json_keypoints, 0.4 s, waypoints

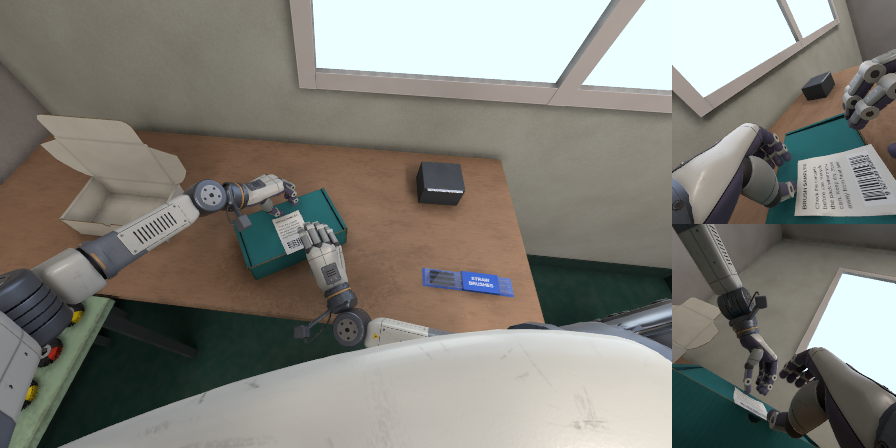R 462 -31 119, 90 18 -41, 40 5 91, 48, tips 15 15 124, 21 78 126, 4 79 125, -13 79 122, -27 81 109. L 589 -2 101, 6 -36 -93, -48 81 -34, 26, tips 11 -24 125, 21 -65 125, 4 -66 125, -12 -66 121, -27 -68 109. Base. Head -14 57. Camera 117 -17 719, 52 -13 -84, -25 -97 0
{"right": {"points": [354.0, -52.2, 168.0, 447.7, -32.4, 88.0, 475.3, -28.9, 150.4], "thumb": [15.0, 15.3, 124.1], "index": [20.7, 78.3, 125.5], "middle": [4.3, 79.0, 125.0], "ring": [-12.7, 78.9, 121.7], "little": [-27.3, 81.0, 108.9]}, "left": {"points": [582.1, 40.6, 212.5, 577.5, 16.6, 92.8, 600.0, -21.0, 108.5], "thumb": [11.0, -24.0, 124.9], "index": [21.0, -65.2, 125.2], "middle": [3.7, -65.7, 125.0], "ring": [-12.1, -66.2, 121.4], "little": [-27.1, -68.2, 109.1]}, "base": [0.0, 0.0, 0.000], "head": [-0.248, 0.999]}

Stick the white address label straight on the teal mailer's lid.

{"right": {"points": [388.0, -90.9, 165.2, 456.6, -77.0, 61.4, 501.2, -68.7, 116.5], "thumb": [15.1, 13.5, 124.1], "index": [20.7, 79.8, 125.5], "middle": [4.3, 80.3, 124.9], "ring": [-12.7, 80.4, 121.6], "little": [-27.3, 83.0, 108.9]}, "left": {"points": [570.7, 35.1, 218.9, 567.1, 9.5, 99.8, 588.0, -25.4, 114.5], "thumb": [15.0, -27.8, 124.1], "index": [21.0, -65.5, 125.3], "middle": [3.8, -65.8, 124.9], "little": [-27.1, -68.0, 109.1]}, "base": [0.1, 0.0, 0.000]}
